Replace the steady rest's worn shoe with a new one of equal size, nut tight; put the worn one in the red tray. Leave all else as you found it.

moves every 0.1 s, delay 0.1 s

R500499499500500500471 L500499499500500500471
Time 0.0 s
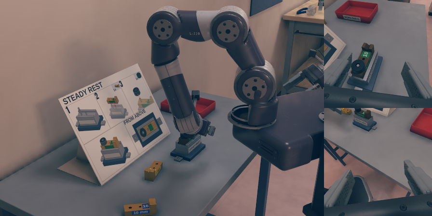C523 R617643607421561494485490598094e662539605 L530657570521551584592518465094e504560523

R494499496499496499500 L497496499498501504500
R484499492497489497500 L491491500495502511500
R474500487496481494500 L483490500492503519500
R467502483494475492500 L476492500488504525500
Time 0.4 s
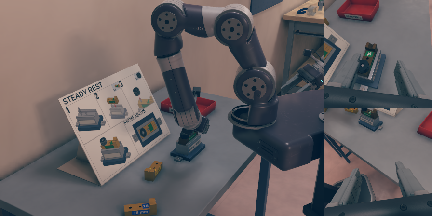C523 R612643605424563484474493596065e658539605 L527655570517557581589526463065e506555524

R463504481494472490500 L472494499485505527500
R461505481496472488500 L470496498484506528500
R459505480499473486500 L468497496483505527500
R457506480501474485500 L466498494481504527500
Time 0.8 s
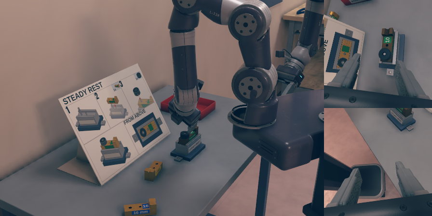C523 R597645598448571453439507579065e635537607 L515653570496575566570549448065e520541528

R456506481504476485500 L464498491478501525500
R456506483506479486500 L461498487475498522500
R461506486507484489500 L467498485477495513500e520496502
R469505489507490492500e480503490 L479499485483493502500e503496505
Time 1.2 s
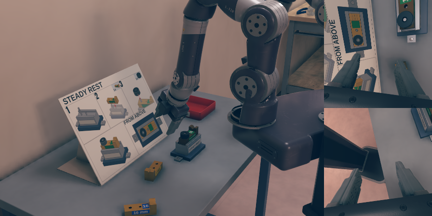C523 R579648590483582446419519555065e611538599 L499652566469587540553550432065e534536530

R475504492507493494500e479504484 L485500486487492496500e494497505
R476503493507494495500e480504485 L486500487489491494500
R470504491509494495500e489501492 L488500483492488488500e483497503
R461506489512495494500e471510475 L490502479496484481500
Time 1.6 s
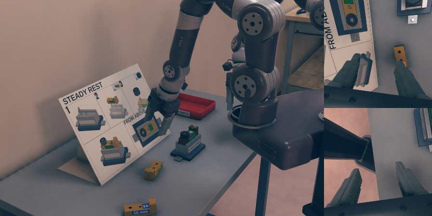C523 R568650587497588453415522548065e600540592 L493652560472594520564533431065e533535532

R454508487515496493500e469513473 L493504477503481477500e481509485
R450507487516497495500e469514472 L496503478511480477500
R450507487516500498500 L500501482517480480500
R451507488516502501500 L502499486520481484500
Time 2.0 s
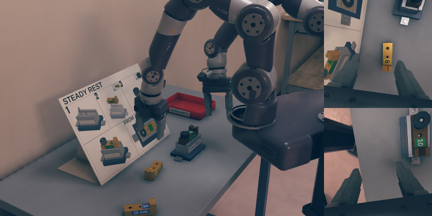C523 R548654582508596473414520547065e588545582 L490654551498597524587513453065e526538526

R452507488516504503500 L503499487522481487500
R451508488515506505500 L503499487523480489500
R459507490512506506500 L502499487524480491500
R472505494508504505500 L501499486524479493500
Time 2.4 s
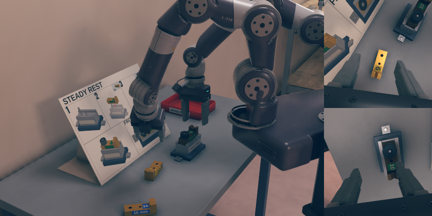C523 R527657577504600494417506555065e578554571 L491654546505584554598506483065e522544514

R486502497504503503500 L502499489520483495500
R496500499502501502500 L503500493513488497500
L503500497506493498500
hold
